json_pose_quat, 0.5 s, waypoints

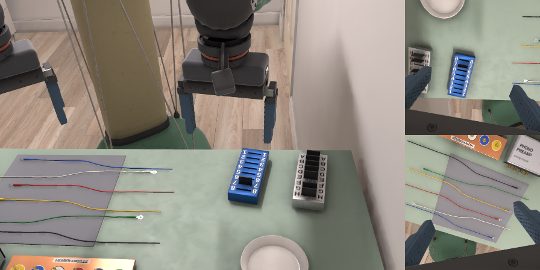R 800 -416 195, 0 0 -100, 0 -100 0, 110. L 934 -140 162, 0 0 -100, -71 -71 0, 110. Camera 1377 -391 550, -71 33 -61, 47 88 -7
{"right": {"position": [0.800, -0.416, 0.195], "rotation": [0.001, -1.000, 0.000, 0.001], "gripper": 0.110}, "left": {"position": [0.934, -0.140, 0.162], "rotation": [0.002, -0.924, 0.382, 0.000], "gripper": 0.110}}

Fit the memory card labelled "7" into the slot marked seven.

{"right": {"position": [0.800, -0.416, 0.196], "rotation": [0.000, -1.000, 0.000, 0.001]}, "left": {"position": [0.935, -0.143, 0.165], "rotation": [0.000, -0.927, 0.375, -0.001]}}
